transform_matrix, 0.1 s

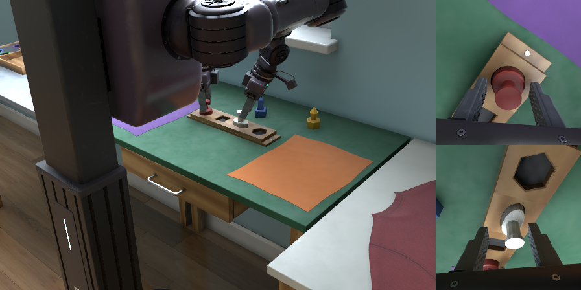R 496 71 805, -18 35 -92, -91 -41 2, 47. L 482 229 787, 0 0 -100, 86 50 0, 51. Base. Camera -552 -809 1430, 64 61 -47, 68 -73 -4
right matrix: 0.368 -0.913 -0.175 0.496 -0.845 -0.407 0.346 0.071 -0.387 0.021 -0.922 0.805; gripper: 0.047
left matrix: -0.502 0.865 -0.001 0.482 0.865 0.502 0.001 0.229 0.002 -0.001 -1.000 0.787; gripper: 0.051
base: 0.000 0.000 0.000

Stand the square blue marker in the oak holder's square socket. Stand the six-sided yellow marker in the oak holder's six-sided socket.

right matrix: 0.238 -0.963 -0.125 0.509 -0.897 -0.268 0.351 0.058 -0.371 0.028 -0.928 0.819
left matrix: -0.502 0.865 -0.002 0.482 0.865 0.502 0.001 0.229 0.002 -0.001 -1.000 0.788
